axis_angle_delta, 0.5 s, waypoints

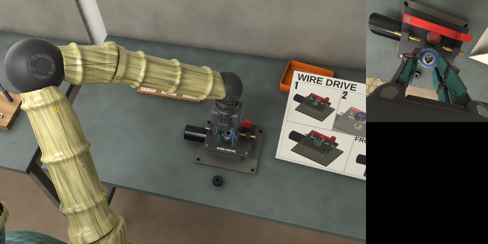R 488 -537 974, 0 0 -100, -36 -93 0, 36. Base. Camera -187 -439 2084, 56 2 -83, -10 -99 -10

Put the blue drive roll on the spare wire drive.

position: 0.2 -0.1 -0.6; rotation: -0.33 0.72 0.61 0.2; gripper: 2.7
base: 0.0 0.0 0.0
